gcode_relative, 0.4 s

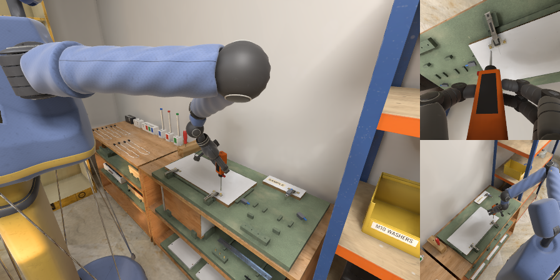R 676 -308 213, 51 -8 -85, 19 98 2, 36, tips 0 -29 158, 15 28 160, -15 31 160. Base. Camera 133 -1008 751, 51 76 -40, 83 -56 -1

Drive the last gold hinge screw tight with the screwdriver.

G91 G1 X-1.8 Y-1.1 Z-5.5 A0.1 B0.5 C0.0 S21.4
